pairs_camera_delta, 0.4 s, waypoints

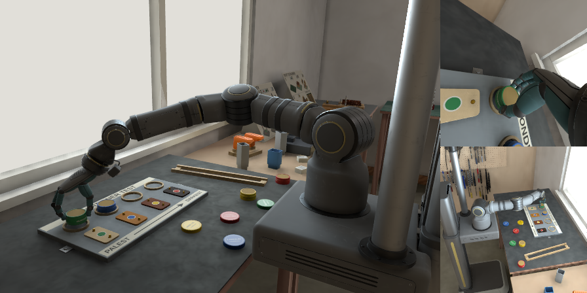R -350 162 861, -2 96 28, -95 7 -30, 42, tips 13 12 104, 18 65 105, 3 66 105. Base. Camera 453, 2 -96 -28

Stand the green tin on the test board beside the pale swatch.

position x=-2 y=+10 z=+3 rotation rx=+0.0 ry=-0.6 rz=+0.0 grip=-15 thumb thumb_x=+1 thumb_y=+11 thumb_z=-2 index index_x=-1 index_y=-7 index_z=-1 middle middle_x=+0 middle_y=-3 middle_z=-1 | base forward=+0 left=+0 turn_left=+0.0
